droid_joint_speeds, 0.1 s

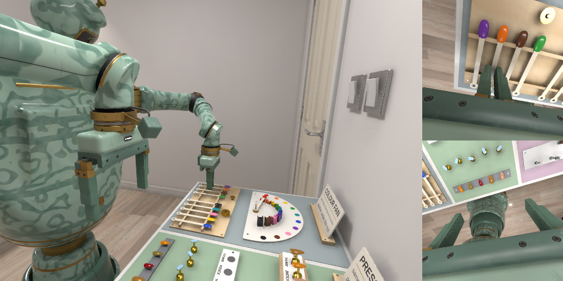R joints 123 40 -103 126 136 -98 113, 385 -141 180, 0 0 -100, 0 -100 0, 110. L joints 96 65 -105 124 104 -90 91, 403 285 20, 0 0 -100, 7 -100 0, 7. Torso joints 273. Base. Camera 653 -420 366, -32 92 -23, 94 34 2

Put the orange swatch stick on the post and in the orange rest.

[0.00, 0.00, 0.00, 0.00, 0.00, 0.00, 0.00, 0.00, 0.08, -0.02, 0.03, -0.02, 0.13, -0.08, 0.01, 0.94, 0.000, 0.000, 0.000, 0.00]
